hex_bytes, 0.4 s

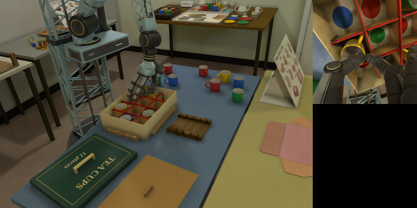R -100 685 1241, -14 98 -11, -76 -18 -63, 0, tips 0 -11 175, 30 108 170, 0 8 178, -30 99 175. Base. Camera 767, -4 52 85, 100 8 0

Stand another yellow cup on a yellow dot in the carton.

8017F5827800800800FFF80073286780080080080094E8A7800800800800800800
